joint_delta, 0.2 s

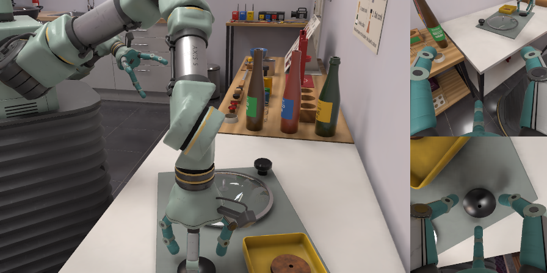R joints 129 34 112 103 45 52 -126, 202 -641 42, 0 0 -100, -100 8 0, 76, tips 0 -46 147, 40 23 147, -40 23 147. L joints 37 46 -24 127 -106 74 -104, 427 86 163, 20 -89 -40, -83 -37 42, 142, tips 0 82 147, 71 -41 147, -71 -41 147. Torso joints 292. Camera -29 -1051 476, 47 78 -41, 85 -52 -1

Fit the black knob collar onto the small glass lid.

R482512513494520493490501t500500500i500500500m500499500 L499500500500500499499500 T501
